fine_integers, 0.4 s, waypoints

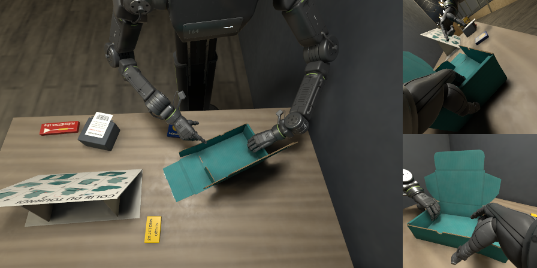R 355 -84 132, 0 67 -74, 99 10 9, 56, tips 13 -8 104, 13 85 105, 6 36 63, -8 34 56, -18 32 50. L 416 149 38, -3 -10 -99, -5 99 -10, 23, tips 12 -22 105, 18 -57 106, 3 -58 105, -10 -58 102, -23 -59 92. Base. Camera 675 -187 829, -41 13 -90, 23 97 4
35510,-8439,13224,-16793,-19276,-7401,5604,1326,-805,10407,1307,8482,10517,553,3636,6260,-792,3382,5577,-1777,3247,5045,41602,14907,3821,824,-31086,1502,2324,1242,-2163,10486,1785,-5728,10555,345,-5766,10544,-1019,-5828,10184,-2301,-5949,9172,0,0,0

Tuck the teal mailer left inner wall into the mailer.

34800,-8184,12590,-15663,-22945,-7975,4170,1320,597,10656,1300,7131,10721,544,3637,6076,-792,3382,5477,-1784,3356,4935,41607,14828,4172,558,-31387,1585,575,1250,-3111,10497,1786,-4711,10562,346,-4923,10547,-1018,-5144,10185,-2330,-5103,9175,-4,-9,-3
